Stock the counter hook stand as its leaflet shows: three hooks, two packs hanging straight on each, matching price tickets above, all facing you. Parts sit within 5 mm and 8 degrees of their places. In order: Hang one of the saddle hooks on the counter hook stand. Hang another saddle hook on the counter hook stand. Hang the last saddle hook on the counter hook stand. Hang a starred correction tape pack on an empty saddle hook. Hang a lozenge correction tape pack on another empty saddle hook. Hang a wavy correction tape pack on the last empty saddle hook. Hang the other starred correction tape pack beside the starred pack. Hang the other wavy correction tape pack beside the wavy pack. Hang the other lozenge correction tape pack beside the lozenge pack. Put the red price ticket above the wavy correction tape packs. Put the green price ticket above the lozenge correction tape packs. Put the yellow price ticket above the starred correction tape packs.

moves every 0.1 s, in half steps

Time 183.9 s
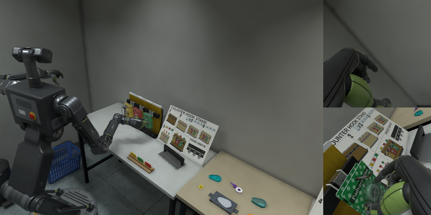C529 R477732614560536572577500436028t515517624i515575625m506544563r490543556l478542550e413726522 L298680670513587548477550416038t515490624i515417626m506456574r490459566l479461559e214663602

hold
hold
R502502498502498500500
R503506496504498499500t500510498i501490498
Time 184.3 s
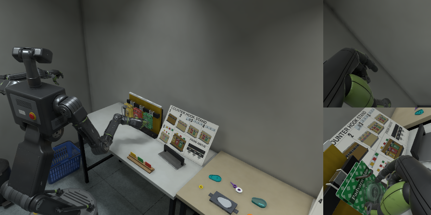C529 R477732614559535573578500437028t515517624i515575625m506544563r490543556l478542550e414725522 L298680670513587548477550416038t515490624i515417626m506456574r490459566l479461559e214663602

R503506496t500503500i500497500
Rt500499500i500501500
Rt500497500i500504500
Rt500496500i500505500
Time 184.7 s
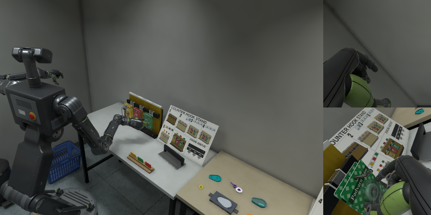C529 R477733614559534573578500437032t516514624i515578626m506544563r490543556l478542550e414725521 L298680670513587548477550416038t515490624i515417626m506456574r490459566l479461559e214663602

Rt499493500i500508500m500499505r500498504l500498504
Rt500496500i500506500m500500506r500499504l500499503
Rt500498500i500503500m500500506r500498507l501498506
R499496496m500500506l501499502
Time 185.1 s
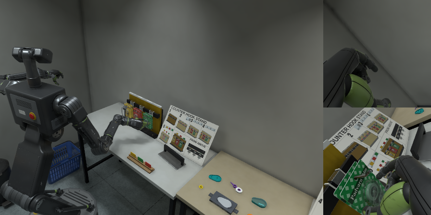C529 R477733614559534573578500437039t515510625i515584626m506544569r490541561l478540555e414725521 L298680670513587548477550416038t515490624i515417626m506456574r490459566l479461559e214663602

R488496484m500499505r500500504l501498503
R478494471r500500502l501499503
R473494462m500500502r500500502
R473494464r500500502
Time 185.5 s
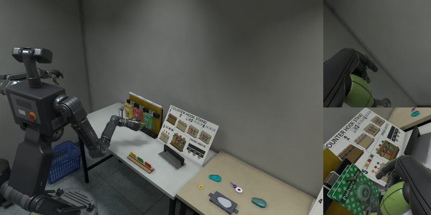C529 R472732608559534573578500437039t515510625i515584626m506543574r490541565l479538558e412727516 L298680670513587548477550416038t515490624i515417626m506456574r490459566l479461559e214663602

R483496477r500500502
Rl500501501
hold
hold
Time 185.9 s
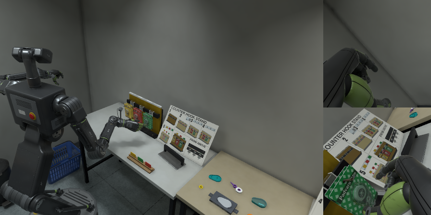C529 R471732606559534573578500437039t515510625i515584626m506543574r490541566l479539559e411727513 L298680670513587548477550416038t515490624i515417626m506456574r490459566l479461559e214663603

hold
hold
R497498494
R493498491
R495498493500502500500
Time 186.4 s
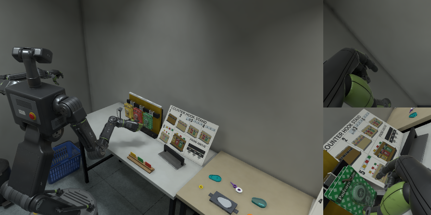C529 R470732605559534573578500437039t515510625i515584626m506543574r490541566l479539560e410727512 L298680670513587548477550416038t515490624i515417626m506456574r490459566l479461559e214663603

hold
hold
hold
Ri500501500m500500501
Rt499495501i502507501m499501512
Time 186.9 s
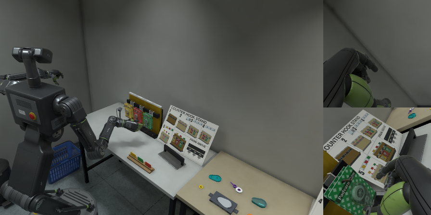C529 R470732605560534572577500436039t515510625i515584626m506543574r490541566l479539560e410727513 L298680670513587548477550416038t515490624i515417626m506456574r490459566l479461559e214663603

Rt499487501i505515501m499514535
Rt500481499i506516500m499537547
Rt500483498i507514498m501558538
Ri504508498m501545518
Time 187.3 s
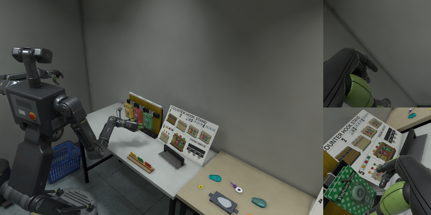C529 R470732605560534572577500436081t515492624i521601626m505576623r490541566l479539560e410727513 L298680670513587548477550416038t515490624i515417626m506456574r490459566l479461559e214663603

Rm501528502
Rm501512499
hold
hold
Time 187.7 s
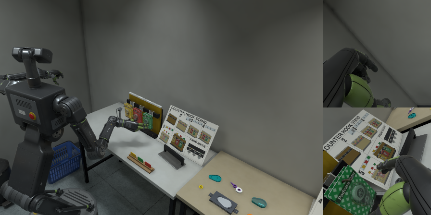C529 R470732605560534572577500436096t515488623i523606624m506606626r490541566l479539560e410727513 L298680670513587548477550416038t515490624i515417626m506456574r490459566l479461559e214663603

Rm500501500
R499494494500504500500t500514502i500489501m500492500
R491484481496514499500t500518502i500486501m500488500e495502509
R484470468492526501500i500487500
